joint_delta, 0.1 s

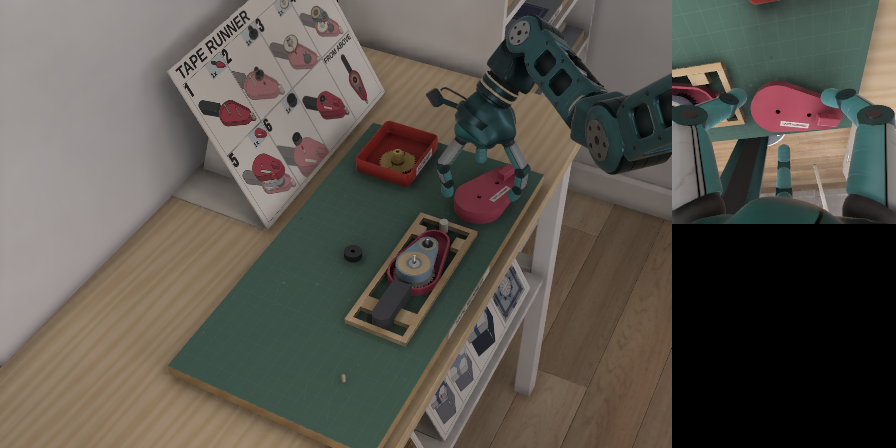R joints 28 33 58 40 -95 86, 529 -162 75, 0 0 -100, -38 -93 0, 97, tips 0 -57 152, 49 28 152, -49 28 152. Torso joints 766. Camera -172 821 1098, 53 -50 -68, -71 -70 -3

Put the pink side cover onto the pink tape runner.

R498502487500509494501t500500500i500500500m500500500
